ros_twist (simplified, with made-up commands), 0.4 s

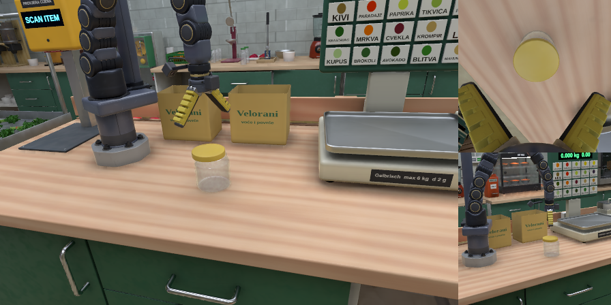R 348 49 166, 0 -1 -100, 1 100 -1, 88. Camera 814 -336 352, -66 64 -41, 71 70 -6

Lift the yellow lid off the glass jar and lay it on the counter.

twist: {linear: {x: 0.000, y: 0.003, z: -0.045}, angular: {x: 0.00, y: 0.00, z: 0.00}}
gripper: {position: 0.088}
